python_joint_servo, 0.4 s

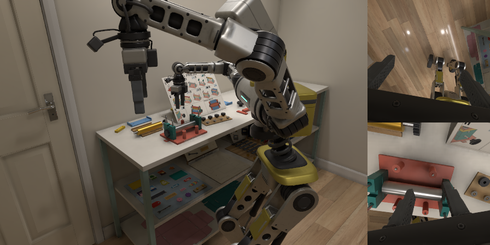R joints 73 96 -68 105 -87 94 41, 326 -495 151, 0 0 -100, -54 -84 0, 48. L joints -33 146 50 59 130 -111 16, 458 316 442, 0 0 -100, 0 -100 0, 110. Torso joints 371. Base. Camera 398 914 622, -6 -92 -38, -100 8 -5
right.servo_j([1.272, 1.678, -1.187, 1.828, -1.519, 1.648, 0.723])
right.gripper.move(0.048)
left.servo_j([-0.575, 2.556, 0.866, 1.024, 2.267, -1.944, 0.278])
left.gripper.move(0.110)
torso.move(0.371)
base.move(0.000, 0.000, 0.000)

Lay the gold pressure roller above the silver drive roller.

right.servo_j([1.245, 1.536, -1.153, 1.658, -1.573, 1.666, 1.316])
